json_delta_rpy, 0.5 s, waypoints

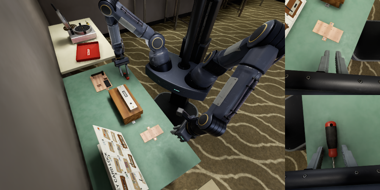R 189 -393 18, 19 40 -90, 90 -43 0, 42. L 467 192 152, -3 -50 -86, -100 7 0, 13. Base. Camera 805 263 783, -51 -40 -76, -60 80 -1

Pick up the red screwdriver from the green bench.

{"right": {"position": {"x": 0.1, "y": 0.1, "z": 0.2}, "grip": 0.02}, "left": {"position": {"x": 0.1, "y": 0.2, "z": -0.1}, "grip": 0.40}, "base": {"forward": 0.1, "left": 0.3, "turn_left": 0.0}}
